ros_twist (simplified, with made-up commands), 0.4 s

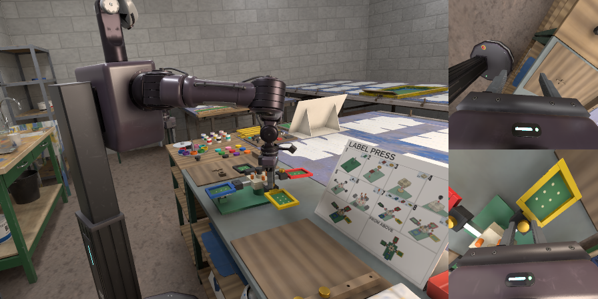R 456 -297 101, 0 0 -100, -87 -49 0, 33. L 356 288 212, 0 0 -100, 100 5 0, 70. Base. Camera -350 -961 575, 63 72 -29, 73 -67 -9

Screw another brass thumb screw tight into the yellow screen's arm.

right_twist: {linear: {x: 0.000, y: 0.000, z: 0.000}, angular: {x: 0.02, y: -0.01, z: 2.18}}
right_gripper: {position: 0.033}
left_twist: {linear: {x: 0.000, y: 0.000, z: 0.000}, angular: {x: 0.00, y: 0.00, z: 0.00}}
left_gripper: {position: 0.070}
cmd_vel: {linear: {x: 0.000, y: 0.000}, angular: {z: 0.000}}
